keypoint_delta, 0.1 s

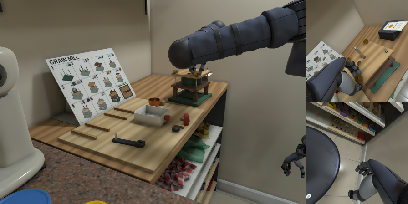R 780 820 1003, 24 93 -28, -61 37 70, 60, tips 15 9 125, 21 84 126, 4 85 125, -12 85 122, -28 87 109. L 208 237 1041, 0 100 1, 65 0 -76, 22, tips 14 -27 124, 24 -64 125, 6 -64 125, -10 -40 65, -21 -39 58. Camera 1308, 0 35 94, 100 1 0

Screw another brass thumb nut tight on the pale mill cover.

R500500500497502503502498497t500500500i500499500m500499500r500500500l500500500 L501500502481500507514500488t504477493i498509497m500508496r500500496l501499497
